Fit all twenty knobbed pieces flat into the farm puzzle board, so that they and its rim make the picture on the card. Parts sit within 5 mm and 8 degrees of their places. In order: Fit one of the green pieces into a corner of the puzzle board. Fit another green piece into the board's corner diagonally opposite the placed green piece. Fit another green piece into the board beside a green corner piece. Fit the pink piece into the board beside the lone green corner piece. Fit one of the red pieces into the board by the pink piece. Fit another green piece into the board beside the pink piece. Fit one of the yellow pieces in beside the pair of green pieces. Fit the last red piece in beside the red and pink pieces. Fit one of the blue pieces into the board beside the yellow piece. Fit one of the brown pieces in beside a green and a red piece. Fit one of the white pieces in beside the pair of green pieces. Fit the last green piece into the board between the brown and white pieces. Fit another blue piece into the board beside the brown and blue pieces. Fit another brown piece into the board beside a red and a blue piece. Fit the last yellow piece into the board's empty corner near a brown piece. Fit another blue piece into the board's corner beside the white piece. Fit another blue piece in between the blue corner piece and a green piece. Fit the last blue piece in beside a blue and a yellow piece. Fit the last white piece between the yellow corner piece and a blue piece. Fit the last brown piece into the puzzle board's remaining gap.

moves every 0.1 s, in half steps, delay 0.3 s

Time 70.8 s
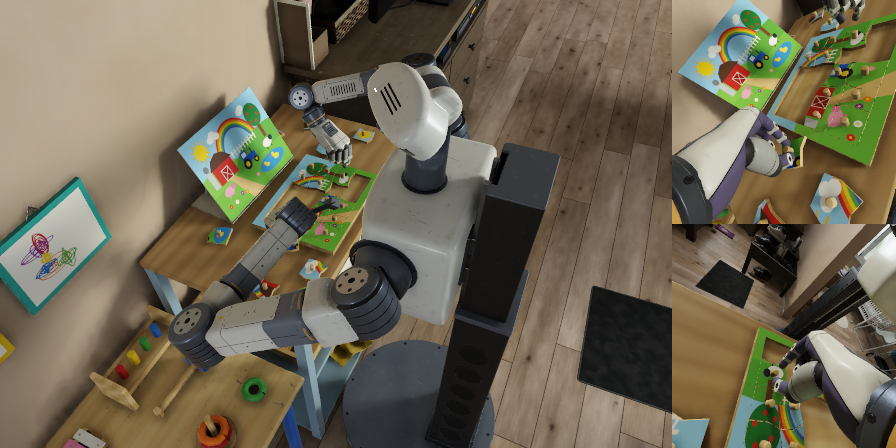C548 R490759544503600497569496428008t515531624i515564625m507544569r490540562l479539556e547699555 L461759475499600504542504409001t515465624i517443625m506456568r491460560l479461554e426719384

R478500569502564501500m499500502r500500502 L568500627502534501500t502489497m500500497r499499499e548488613
R478500569502564501500m499500502l501500501 L565502624502536501500e554488605
R478500569501564503500m500500502 L560504617502534501500e557484595
R481504564501558503500m500500502 L551512599503530499500m500499499r500499499l500499499
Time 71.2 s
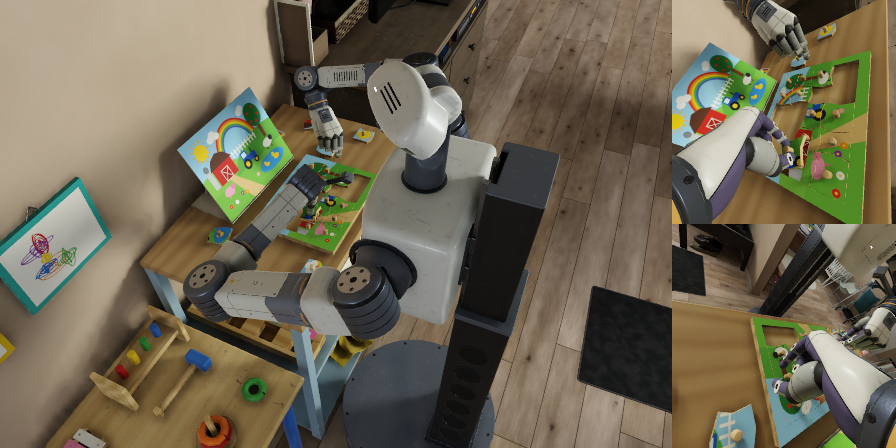C548 R487760555502600496537495407008t515530624i515564625m507543571r490540564l478539558e548699555 L472757496499600503523503403001t515465624i516443625m506456565r491459557l479460552e431716402

R483508554502552501500 L540526579503526499500
R487514541500542500500 L524538551503518499500
R489516528500530500500 L511540527500510500500
R496514514 L505528509500504500500
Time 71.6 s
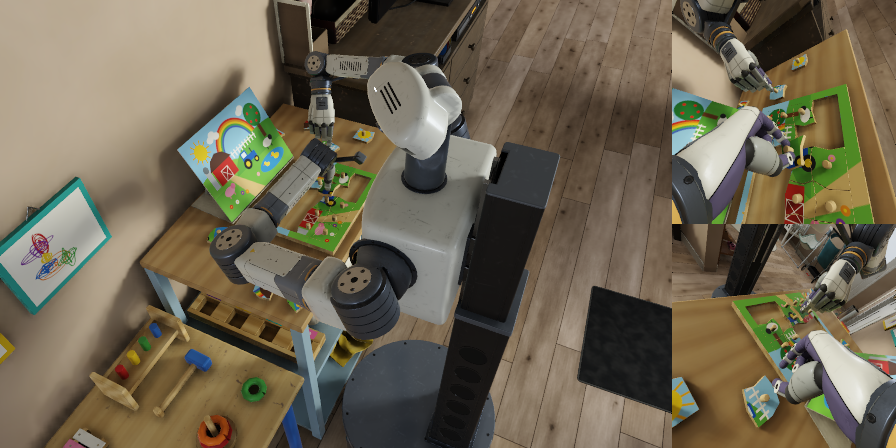C548 R483760569500600495496495400008t515530624i515564625m506543573r490541566l479539559e547699555 L484758518500600503500503400001t516465624i516443625m506456563r490459557l479459551e441714421

R498506504502504501500 L502514501
R500500500
L498500499
hold
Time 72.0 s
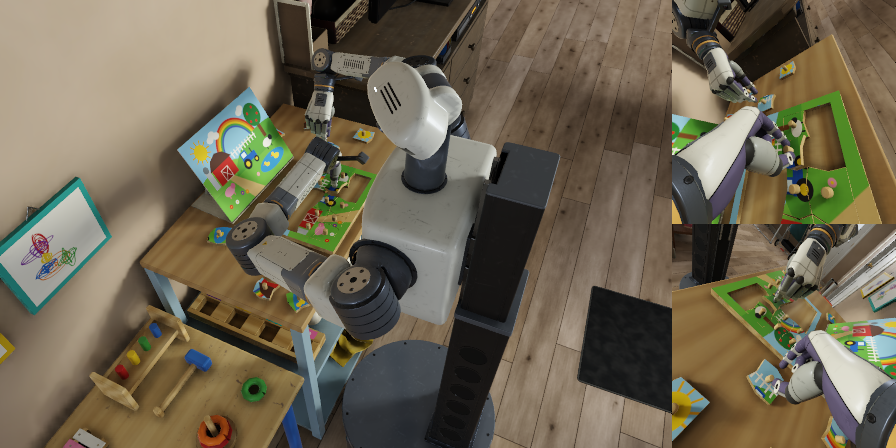C548 R480763575499600495474495404008t515530624i515564625m506543574r490541566l479539559e546701555 L488765526500600503491503400001t516465624i516443625m506455562r490458556l478459551e447716426

hold
hold
R500512500 L499504502502502501500
R499524502t500502501i500497500 L501508503500504500500
R499536502t500503500i500495499 L499514502
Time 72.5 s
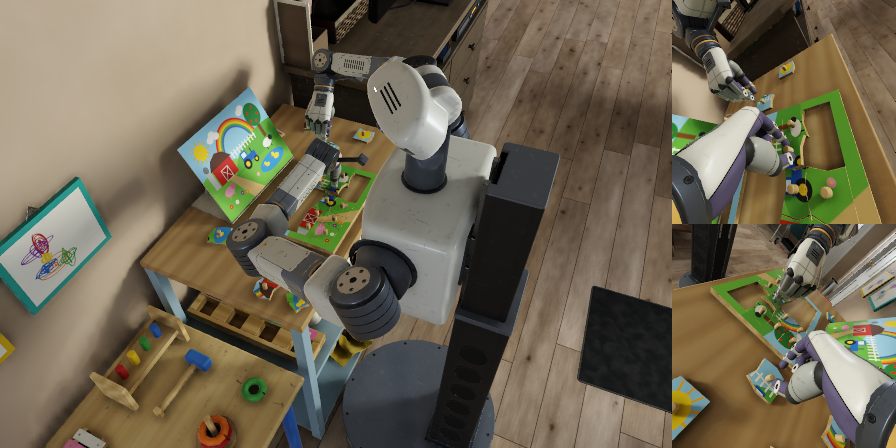C548 R480763575499600496474496404008t515530624i515564625m506543574r490541566l479539559e547701555 L488765526500600504491504400001t516465624i516443625m506455562r490458556l478459551e447716426

R499538502i500495500 L500516500
R500530500t500505500i501495500e492504498 L500516500
R500516500 L499512502t501492498i501507498r500499500
R500506500t500504500i501495500 Lt500497499i500503499
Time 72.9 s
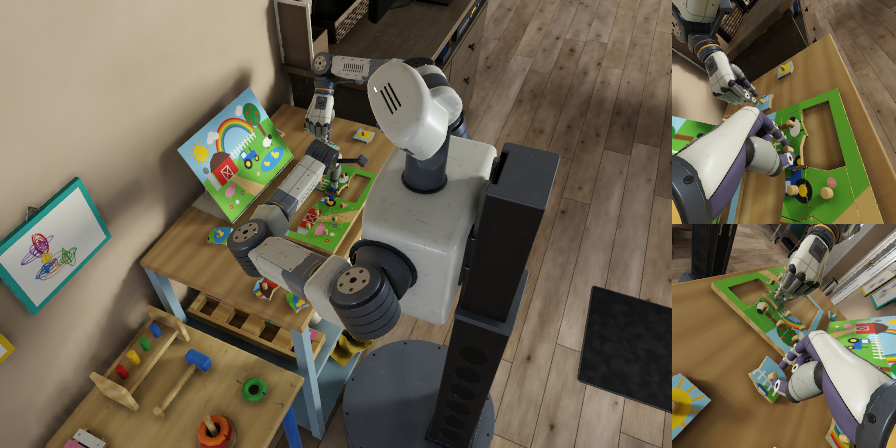C548 R480767575499600496474496403005t515532624i516561625m506543574r490541566l479539559e545703554 L488766526500600503490503401001t516465624i516443625m506455562r490458556l478459551e448717426

Rt500502499i500496499 L500504500t500501500i500499500r500501500
Rt501506497i501492497m500500498r500500498l500500499 Lt500503500i500497500r500501500
R500498500500502500500t502511496i502488495m500500497r500500497l500500497 L500498500t500504500i499496500
R501482498500508500500i502490496m500500497 L498482499500494500500
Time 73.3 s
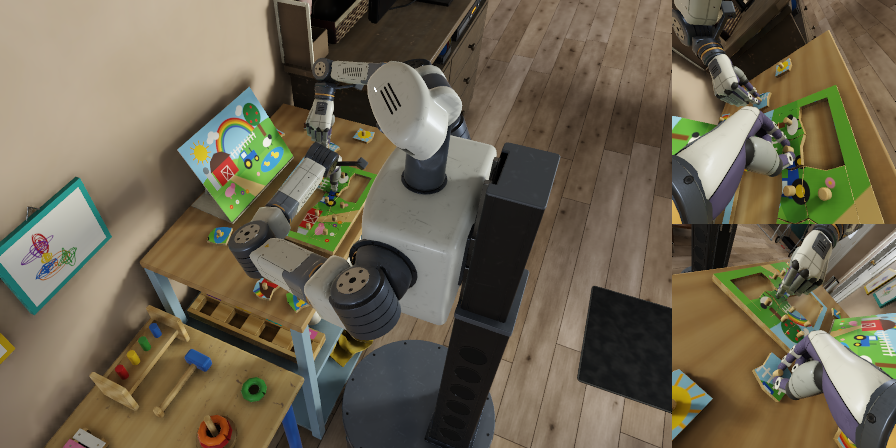C548 R480770575499600496474496403001t515534625i516558626m506543574r490541566l479539559e544703554 L487768526500600504490504401002t516465624i516443625m506455562r490457556l478459551e448718426

R499462493500518500500m500500497r500500497 L496462494500486500500t500501500i499497500m500500502r500500502l500501501
R495448478500534500500m500500497r500500497l501501498 L489450477502472501500i500498500m500501505r500500504l500501503
R492446456500550500500t501511497i501490497m500500497l501501498 L478448454502460501500t500501500m500503506r500501503l501503504e469484477
R487454430500562500500m500500497r500500497l501501498 L462466427500450500500t500501500m500500505r500501506l501501505e459496456
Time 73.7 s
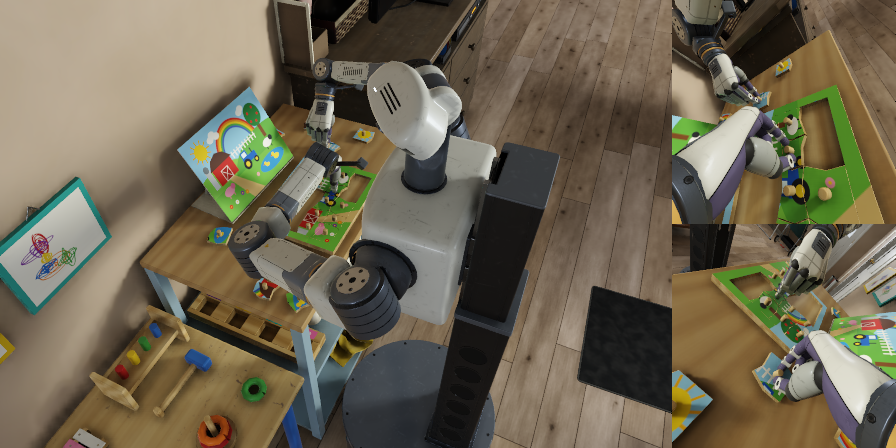C548 R480769575499600496471496404000t515534624i516556625m506543571r490540563l479539556e547702555 L487767526500600504492504400008t515470624i515438625m506455562r490458556l478459551e447717426

R484464408500570500500m500500497l500500498 L451484406500446500500m500500503e455508441
R479480390500572500500 L443498391498444499500m500500502r500500504l500500503e456520428
R479492386499572502500m500500497r500501497l500500498 L440500388498444499500m500500502e461520428
R481498391499568502500 L442500393498448499500m500500502r500500502l500500502e466518431
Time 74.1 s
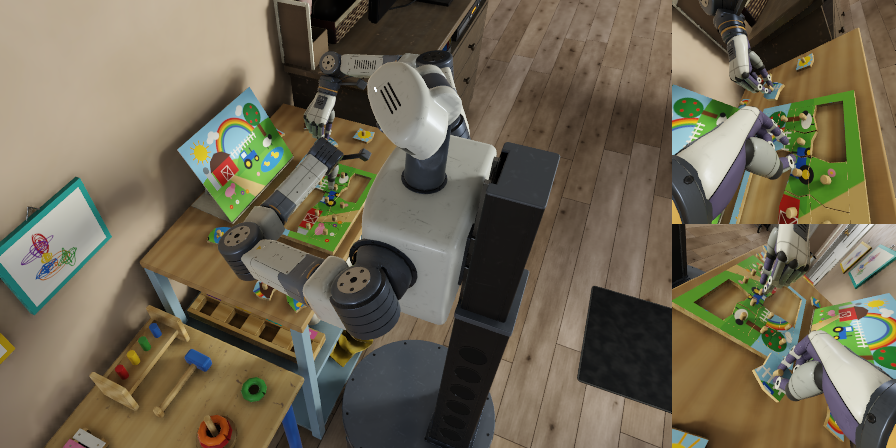C548 R478759566498600497441497419000t515535624i516557626m506544567r490540560l479540554e564695555 L482758516499600504519504402009t515470624i515437625m507456568r490460562l479461556e440716418

R484500404499560502500 L449502403497454501500m500500502e474516439
R482500412501554503500m500501498r500501499l500501499 L452502411497456501500m500500502l500500502e480514444
R484500417499552502500 L454502414497458501500m500500502e483514448
R484500422499552502500 L457502418497460501500m500500502e485512448
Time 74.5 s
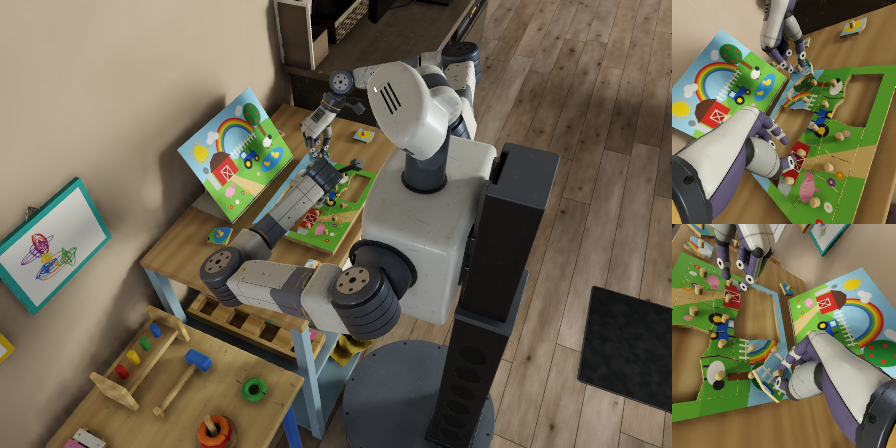C548 R475758547498600498413497450000t515535624i516557626m506544565r490541557l479540552e574691553 L472758497499600504549505413009t515470624i515437625m507456570r490459565l479461558e435719407

R486506427499552502500r499501499 L453504412497458501500m499500502e486514445
R485516433500552500500 L448504400498452499500e487514434
R488526446500546500500 L441504386498446499500e488516423
R490534464501534503500 L439504381498444499500e491516416
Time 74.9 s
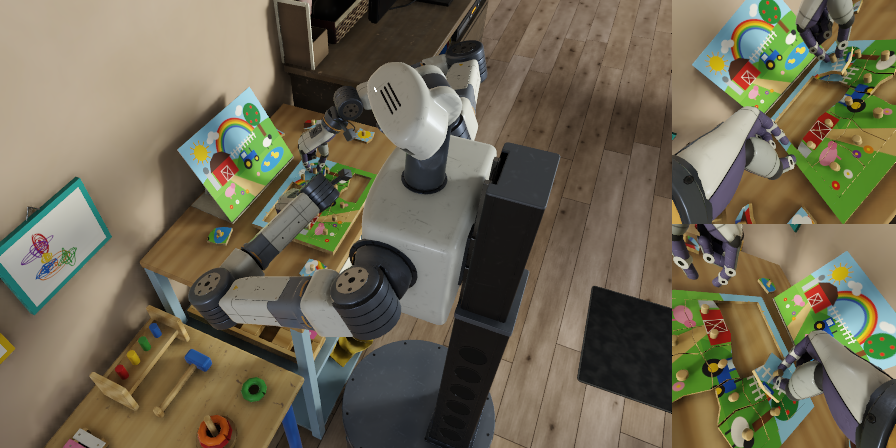C548 R472758529497600500401497487001t515535624i516557626m506545563r490542556l478541551e575691553 L463758479497600503573504432009t515470624i515437625m507457573r490460566l478461560e430723394

R495534482501520503500 L439508385497444501500e495516418
L447514397497448501500e496508425
L454518414497456501500e489488439
L467520438498466499500e487478456
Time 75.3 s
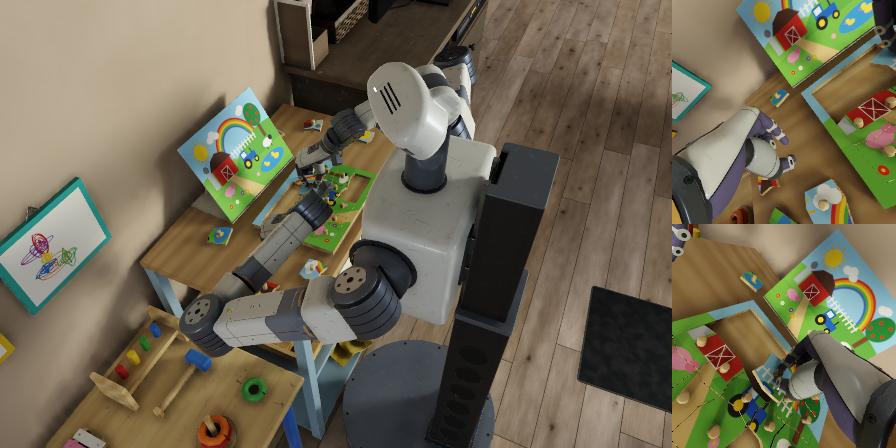C548 R470762520496600500401496512001t515535624i516557626m506545563r490543556l478542551e569696554 L453758460497600503591504458009t515470624i516437625m506457574r490460566l478461560e428725382

L479518461498478499500e490480475
L491510482
R500502500
hold
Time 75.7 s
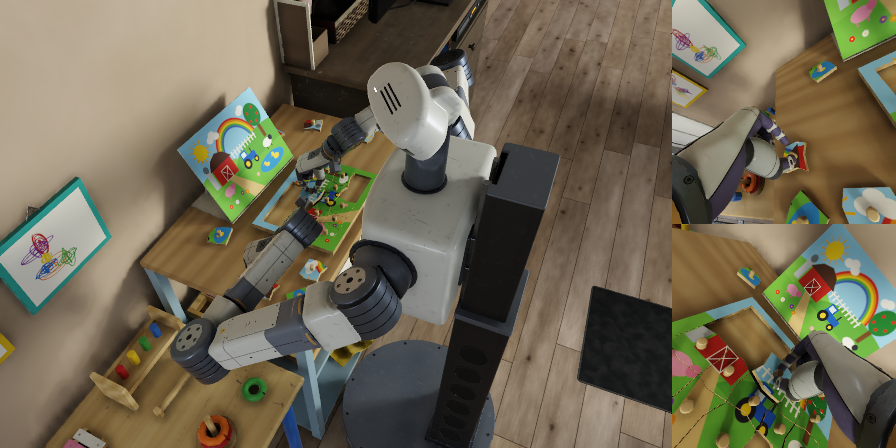C548 R470764519496600501401496516001t515535624i516557626m506545563r490543556l478542551e568697554 L443762442496600501599504488009t515470624i516437625m506457574r490460566l478461560e426723368

hold
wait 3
R499504502 L502512501
R496508503 L504526502t500499500
R496514503 L504536502t500496499i500505499l501500499
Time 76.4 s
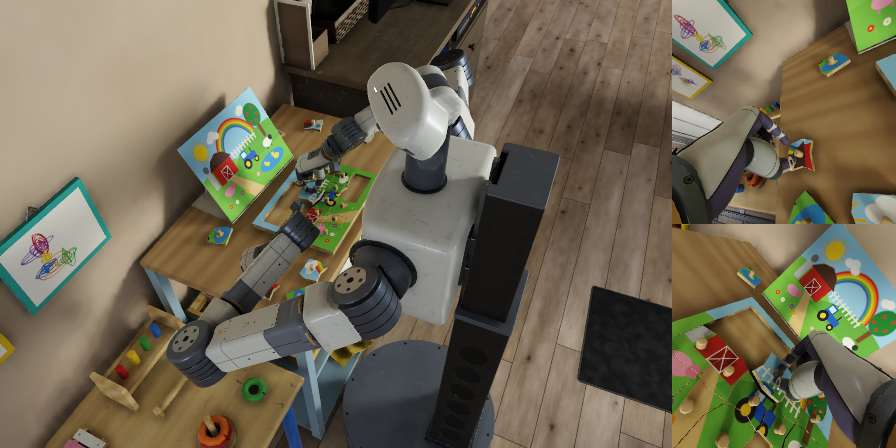C548 R470765519496600501401496516001t515535624i516557626m506545563r490543556l478542551e568697554 L443762441496600500599504491009t515470624i516437625m506457574r490460566l478461560e426723368

R499514502 L500536500t500496500i500505500l501500500
R504514500 L500528500t499496500
R506510501t501508498i501492497 L500518500i500503501
R506506501t500503499i500497499 Lt500497500i501505500
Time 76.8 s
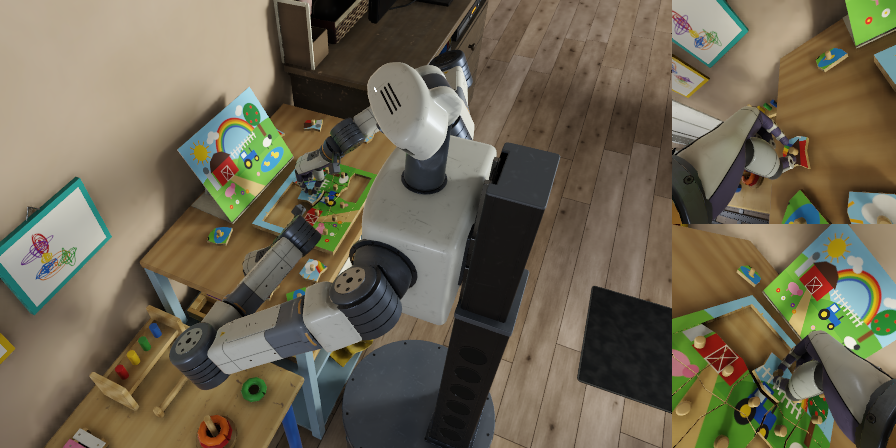C548 R469767520496600501401496516001t515535624i516557626m506545563r490543556l478542551e567698554 L443768441496600500599504491004t515467624i516440625m506457574r490460566l479461559e428725367

R502504501t500499500i500501500 Lt501500500i500502499
Rt500497500i500503500 Lt501496499i501506498m500500499l500500499
R500498500t500495500i499505500 L500498500t501491497i501509496m501500497r500500497l500500498
R501482503 L501482503500508500500t501488496i502510496l500500497
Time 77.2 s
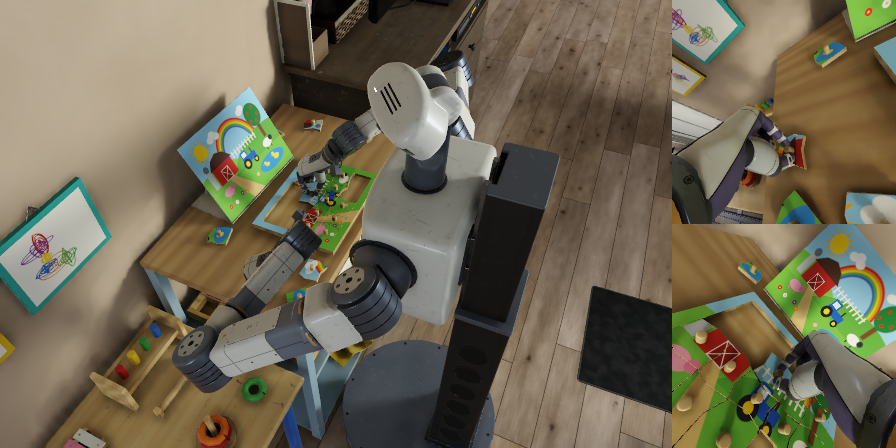C548 R470768520496600501401496516002t515534624i516557626m506545563r490543556l478542551e568698554 L443770441496600500599504491002t515466624i516442626m506457574r490460566l479461560e428726367

R504464506500502500500t500499500i499504500m500500502r500499502l500499502 L501462507500516500500m500500497
R512450521500506500500m500497504r501497503l501497503 L505448522500532500500i502510497m500500497r500500497l501500497
R525452541500510500500m500499507r500498506l501498505 L512446541500544500500m500500497e481456513
R538466569500510500500m500500504r500499504 L521452568500558500500m500500497r500500497l501499498e481452531
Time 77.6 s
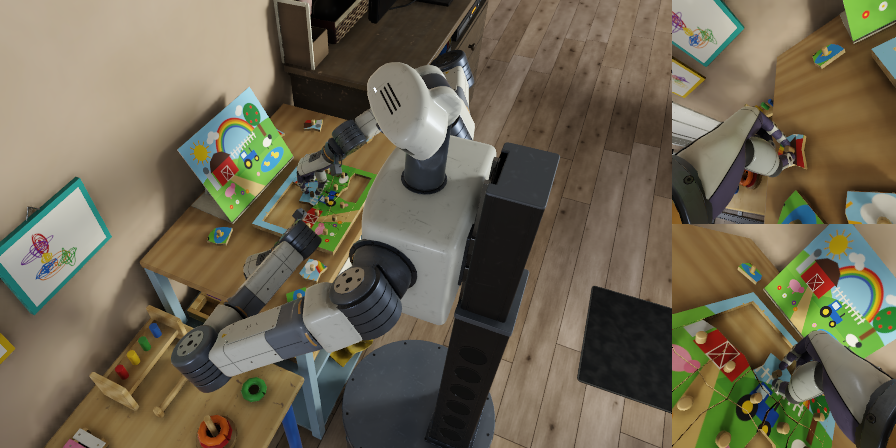C548 R470766520496600501401496516009t515529624i515562626m506545563r490543556l478541551e568698554 L443769441496600500599504488000t515465624i516443625m507457571r490460563l479461557e428726367

R551486588500510500500m500500503r500500503l500500503 L528464591500564500500i501511496m500500497r499500497l500500498e484460543
R560498606500512500500m500500502r500500502 L532480606500566500500e490470553
R563502610498512499500r500500502l500500502 L534492611500566500500m500500497r500499497l500500498e496478556
R564500612500512500500m500500502r500500502 L533498613502566501500e499480557
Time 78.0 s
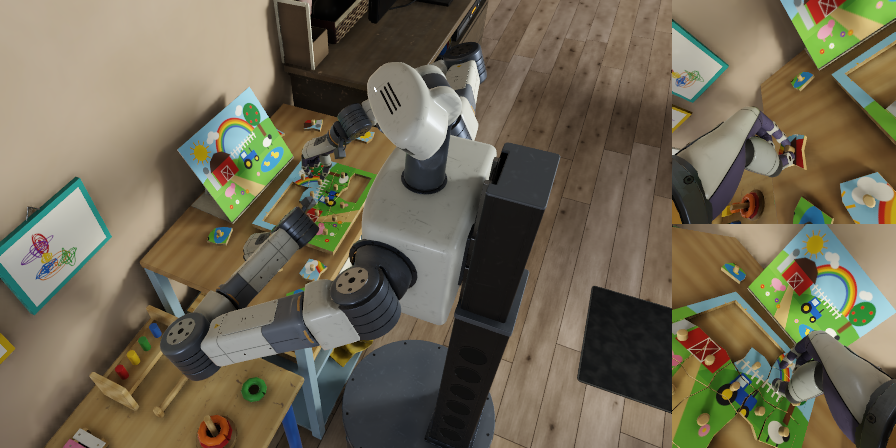C548 R477758532496600501403496522008t515530624i515564626m507543569r490540562l479539556e579690551 L447758453497600501588504453000t515465624i516443625m506456568r490460560l479460554e424716372

R564500612500512500500m500500502r500500502l501500502 L535500614503568499500e503482559
R566500613500512500500m500500502r500500502 L534500616503568499500m500499498r499499499l500499499e505482560
R564500612500512500500m500500502r500500502 L534500616501568498500e509480566
R562500611500510500500m500500502l500500501 L532500610501566498500e512478568
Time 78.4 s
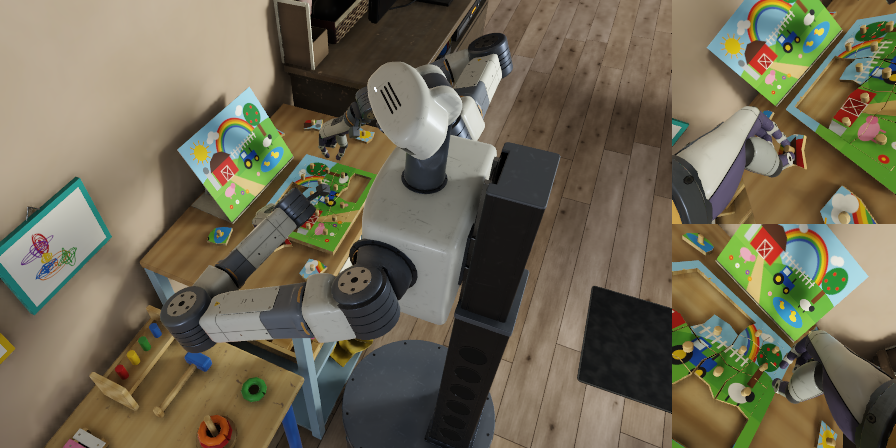C548 R487759551496600501404496529008t515530624i515564626m507543571r490540564l478539558e589684547 L452757472497600502564504423000t515465624i516443625m507456565r491459557l479460552e423713380

R562502611500510500500m500501502 L530502605503566499500r500499499l500499499e515478567
R558508603500510500500 L524512589503560499500
R552514587501510498500 L519526571503550499500
R538518564501508498500 L512538545503536499500
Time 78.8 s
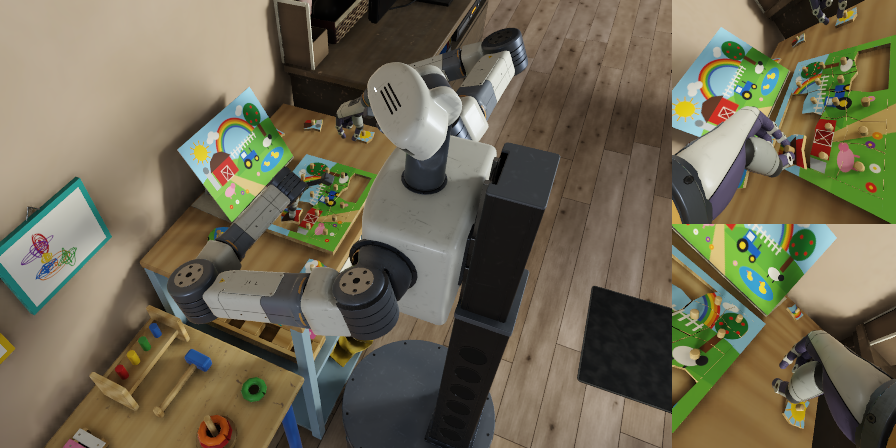C548 R500759572496600501407496536008t515530624i515564626m507543573r490540566l479539560e596679543 L459757494499600503524503403001t515465624i516443625m507455563r490458557l479459552e425709393

R525518545 L506542525503522499500
R512512521502502501500 L501528507
R505504509502502501500 L501514503500502500500
hold
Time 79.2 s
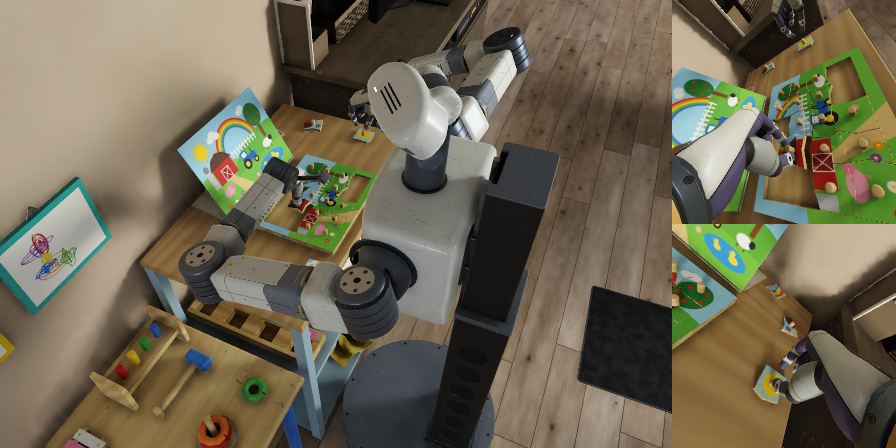C548 R509762589497600501409496542008t515530624i515564626m507544574r490540566l479539560e597678542 L462763506500600504492504400001t515465624i516443625m507455563r490458556l478459551e429708404

hold
hold
hold
hold
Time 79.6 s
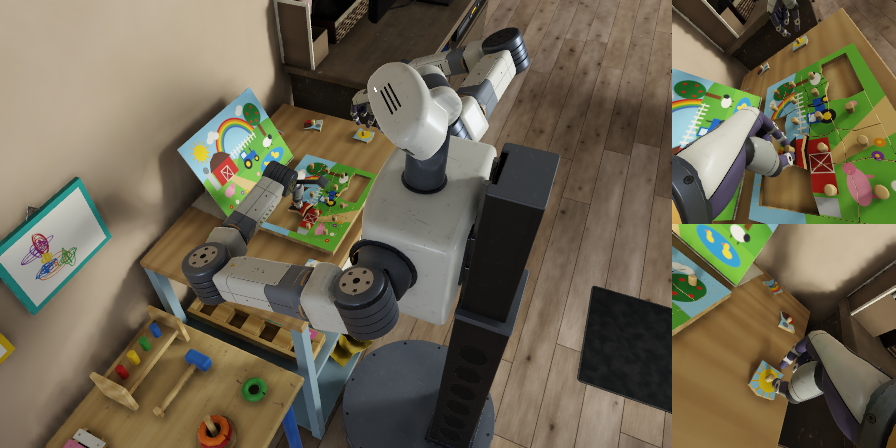C548 R510762590496600502410496543008t515530624i515564626m507544574r490540566l479539560e597678542 L463765507500600504491504400001t515465624i516443625m507455563r490458556l478459551e429709404

R501512498 L500504500
R501526498i500499500 L501508503
R503538499t501504499i501495499m499500499r500500499l500500499 L501514503
R502538501t500504500i501495500m499500500r500501500l501500500 L501516503
R502528501t500504500i501495500r500501500 L502514501
R500516500i500496500r500500501 L504510500t501492498i501508498
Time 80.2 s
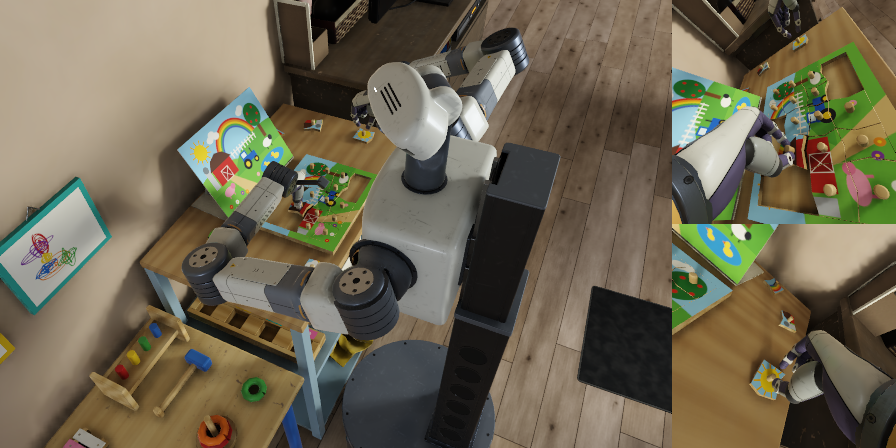C548 R510765590496600502410496543008t515530624i515563626m507544574r490540566l479539560e596679543 L463766507500600504491504400001t515465624i516443625m507455563r490458556l478459551e429710405

R500506500t500499500i500499500 L504506500t500497499i500503499
Rt500503499i500496498m500500499r500500499l500500499 Lt500501500i500499500
Rt501508497i501492497m500500497r500500497l500500498 L500502500t500503500i500497500
R500498500t501512496i501490496l500500497 L500498500t501504500i500496500
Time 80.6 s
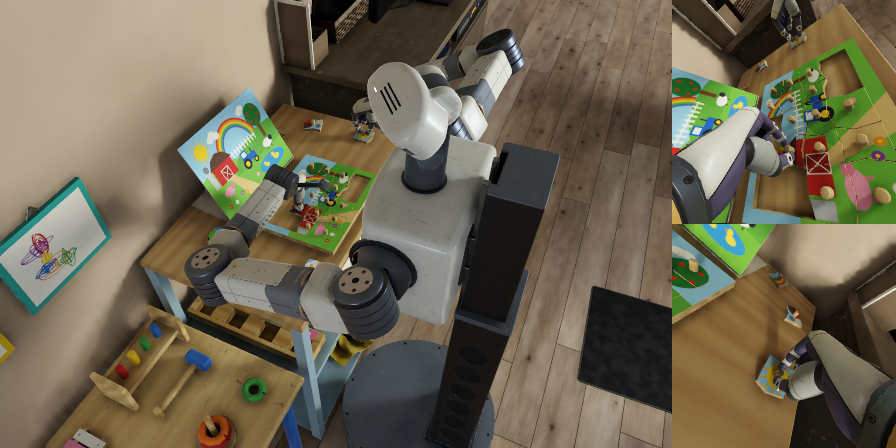C548 R510770590496600502410496543002t515534624i516559626m506544574r490541566l479539560e594680544 L463768507500600504491504400001t515465624i516443625m507455563r490458556l478459551e430711405

R499482497t501511497m500500497r500500497 L498482499
R494464493m500500497r500500497l501500497 L493464497500498500500t500501500i499497500m500500502r500501502l500501501
R482448476m500500497r500500497 L474452490500496500500m500501505r500503503l501503503
R468444456m500500497r500500497l501501498e513494491 L451454481500492500500t500500501m500501504r500502506l501502505
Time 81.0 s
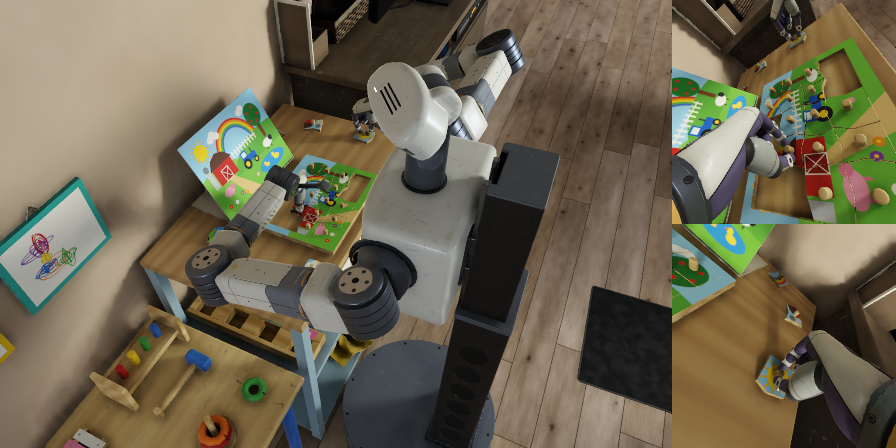C548 R510770590496600502410496543001t515535624i516557625m506544572r490540564l479539558e594680544 L463769507500600504491504400005t515468624i516440626m507455563r490458556l478459551e430712405

R449450430500498500500m500500497r500500497l500500498 L421468471500492500500i500499500m500501507
R433460408 L395486464500490500500t500501500r500500503e473476445
R422478394m500500497r500501497l500500498 L378498458500490500500m500500505r500500502l500500502
R414488386 L371502455500490500500r500500502
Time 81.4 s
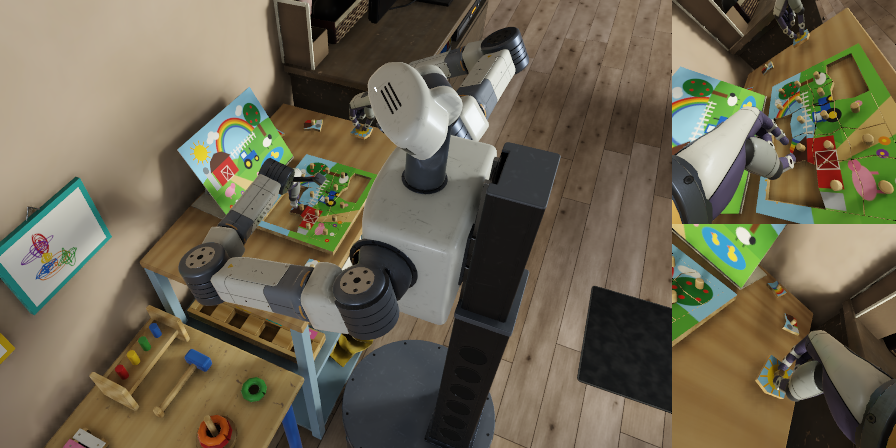C548 R507762586496600502410496543001t515535624i516557625m506544569r491540561l480539555e597678542 L459761506500600504494504400008t515469624i515437626m507456567r490460559l479461554e428708402

R414498386m500500497 L371502455500492500500m500500502r500500502l500500502
R414498386m500500497r499501499l500501499 L373502455500490500500r500500502
R415500385498498499500 L381504457500490500500r500500502l500500502
R415500385 L398512463500492500500r500500502
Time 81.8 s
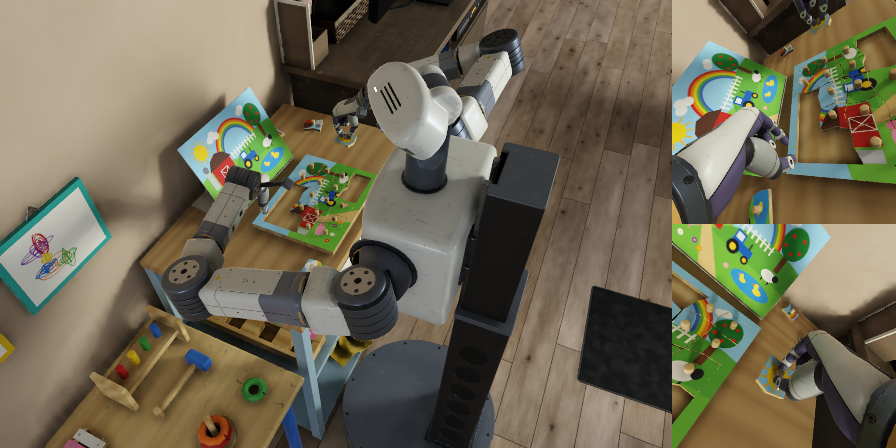C548 R493757566496600502409496542001t515535624i516557625m506544566r491541558l479539553e594680544 L437759498500600504500504400009t515470624i515436626m507457573r490460563l479461557e423704391

R415500385500498500500m500501500r500501499l500501499 L422516472500494500500
R415502385e383560527 L447518481
R415500385e372560519 L474514490
R414500382e358554510
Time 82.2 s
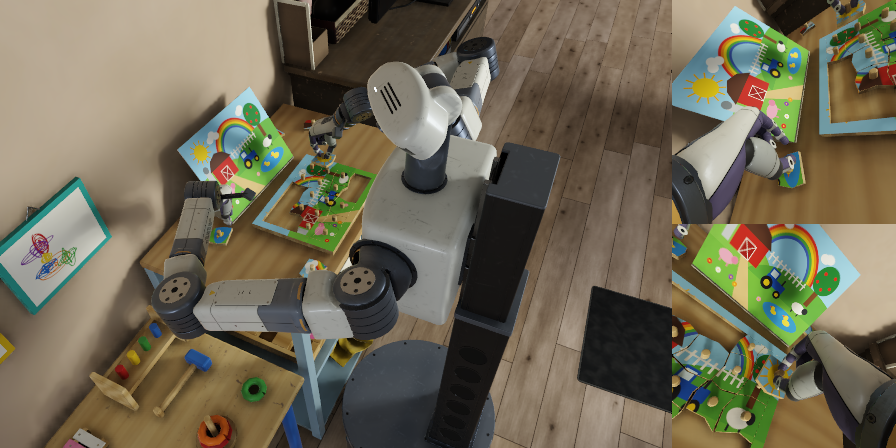C548 R475756541497600501409496541001t515535624i516557625m506544563r490542557l479540552e575692552 L412760489500600504507504400009t515470624i515436626m507457574r490460566l478461559e421705381

R418500388500498500500
R423504395
R435516412
R448530427
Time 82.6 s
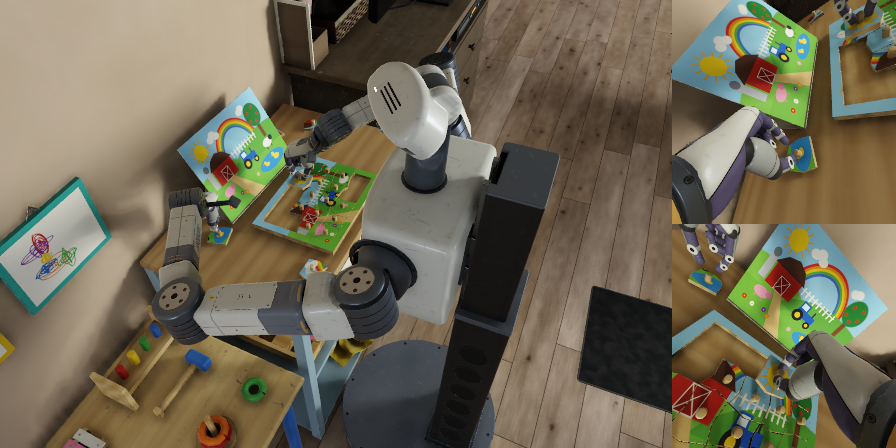C548 R461756522496600502409496541001t515535624i516557625m506545563r490542556l478541551e556700555 L407763487500600504508504400009t515470624i515436626m507457574r490460566l478461559e421706380

R467540453
R483540474
R495528491
hold
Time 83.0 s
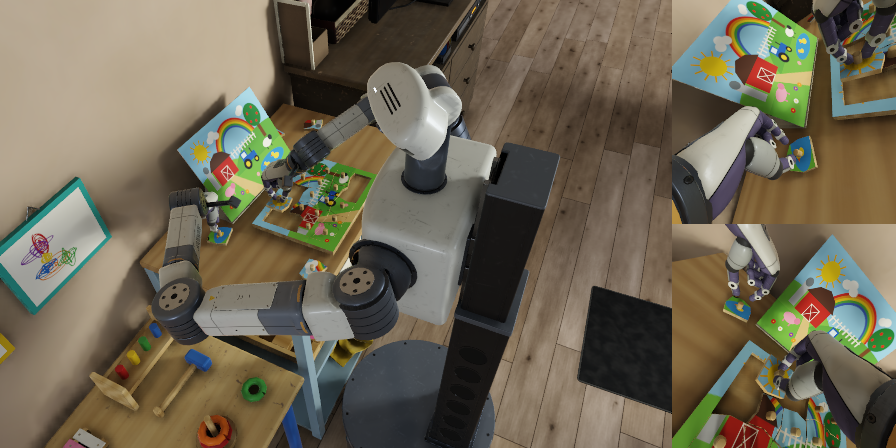C548 R447760502496600502408496540001t515535624i516557625m506545563r490542556l478541551e531711550 L407763487500600504508504400009t515470624i515436626m507457574r490460566l478461559e421706380

hold
hold
hold
hold
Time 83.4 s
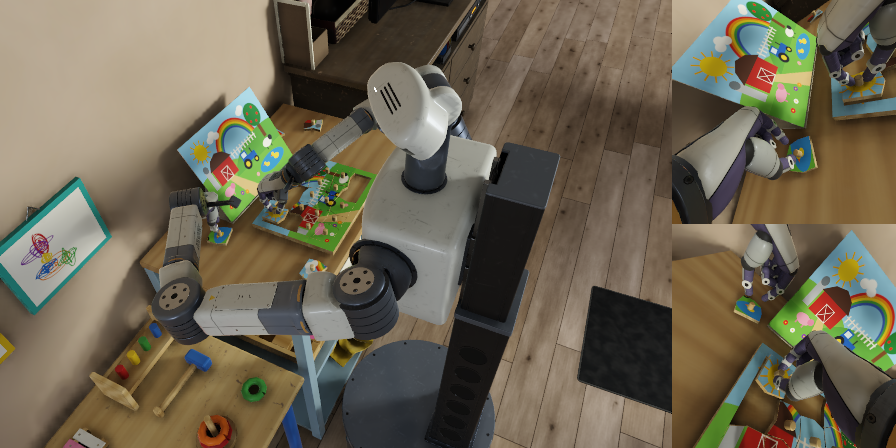C548 R445765500496600502408496540001t515535624i516557625m506545563r490542556l478541551e530714549 L407763487500600504508504400009t515470624i515436626m507457574r490460566l478461559e421706380

hold
R500504500500496500500
R500508500500492500500
R500514500
R500516500
R496514498
R494510499t500507498i501493498r500501500
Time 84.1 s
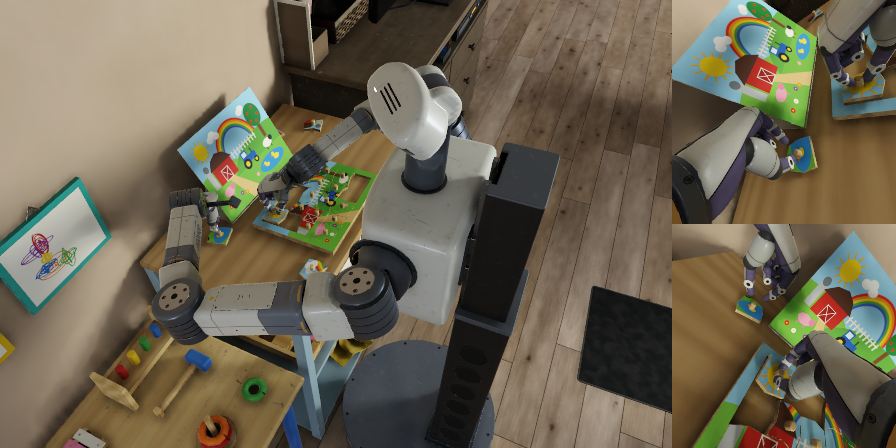C548 R445765500496600502407496538001t515535624i516557625m506545563r490542556l478541551e530714549 L407763487500600504508504400009t515470624i515436626m507457574r490460566l478461559e421706380

R494506499t500502499i500498499r500501500
R498504499t500499500i500501500r500499500
Rt500497500i499503500r500499500
R500498500
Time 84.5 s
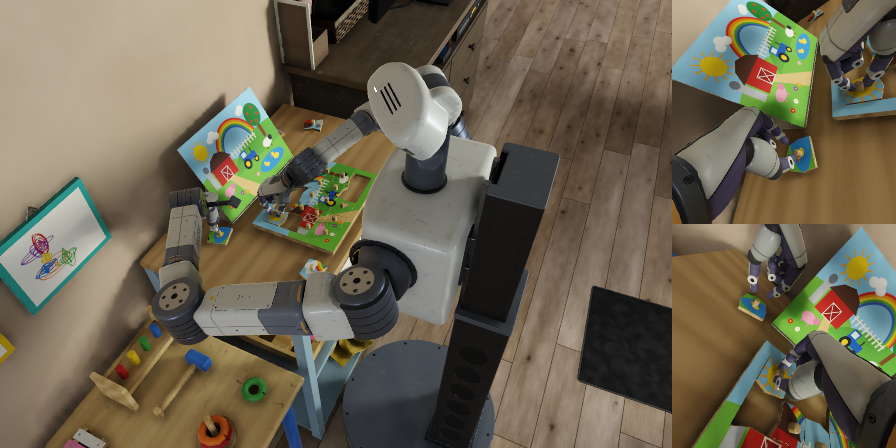C548 R445768500496600502407496537001t515535624i516557625m506545563r490542556l478541551e530715548 L407763487500600504508504400009t515470624i515436626m507457574r490460566l478461559e421706380

R501482498500492500500i500502500
R501464494500482500500i500502500m500500502r500500502l500499501e506472512
R506452478500466500500t500499500i499502500m500499505r500499504l500499503e508462515
R513452459500454500500i499502500m500498507r500497504l501497504
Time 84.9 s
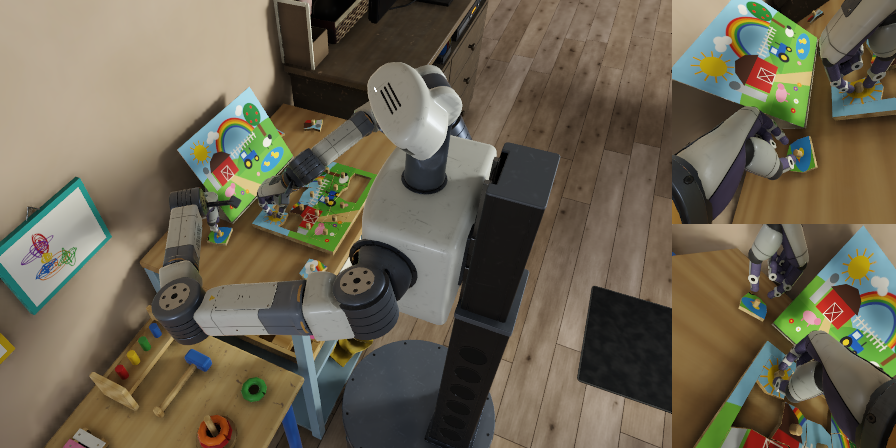C548 R445768500496600502407496536006t515532624i516560625m506545563r490542556l478541551e530715548 L407763487500600504508504400009t515470624i515436626m507457574r490460566l478461559e421706380

R520468434500442500500m500499504r500499506l501499505
R524486416498436499500i500501500m500500502
R528498398498430499500t500499500m500500502l500500502
R530500395498430499500r500500502l500500502
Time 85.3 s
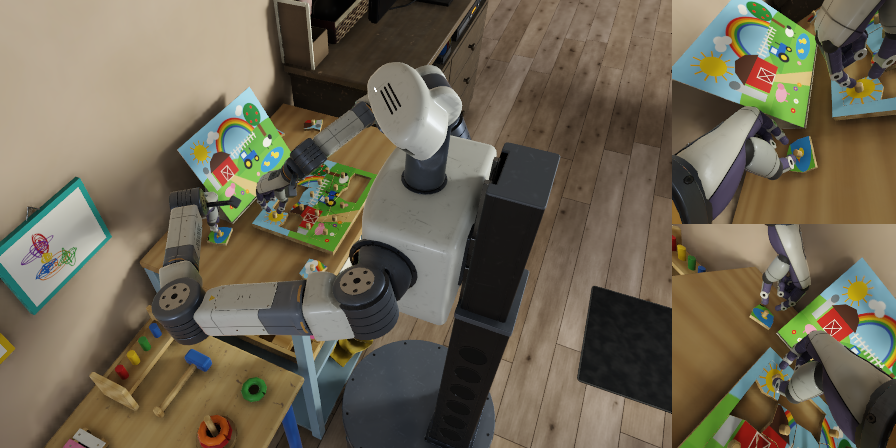C548 R446760495496600501401496513007t515531624i515563625m506544569r490540560l479539554e532708551 L407763487500600504508504400009t515470624i515436626m507457574r490460566l478461559e421706380

R532500391500430500500m500500502r500500502e460494490
R531502393500432500500m500500502l500500502
R530500390498432499500m500500502
R532500391498432499500m500500502r500500501
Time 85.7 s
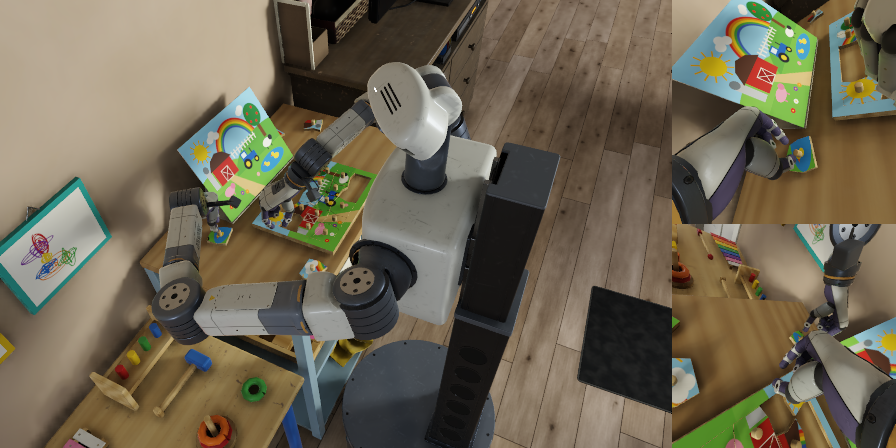C548 R452759476496600499405496468008t515530624i515564625m506543571r490540564l479539558e527708550 L407763487500600504508504400009t515470624i515436626m507457574r490460566l478461559e421706380

R531500393498430499500m500500502
R530502395498432499500
R526506402498436499500
R523512414500444500500e428496455
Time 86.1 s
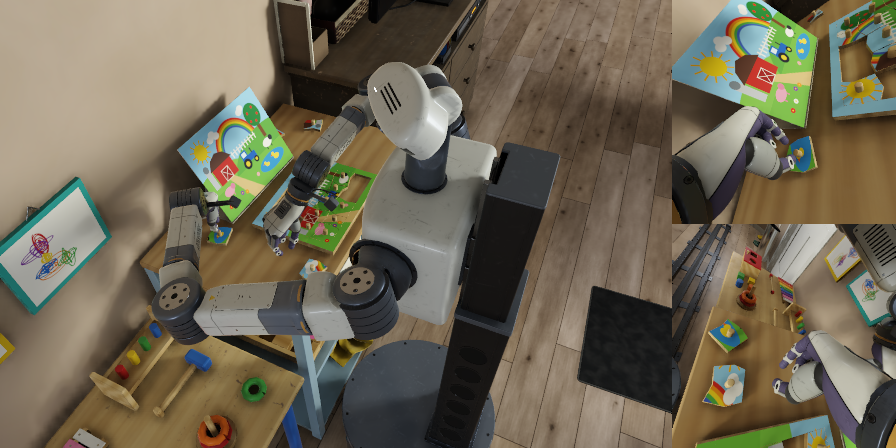C548 R457759457497600498425496434008t515530624i515564625m506543573r490540566l478539559e518708546 L407763487500600504508504400009t515470624i515436626m507457574r490460566l478461559e421706380

R517518435500456500500
R512518457500468500500
R508514479
R503506493498494499500
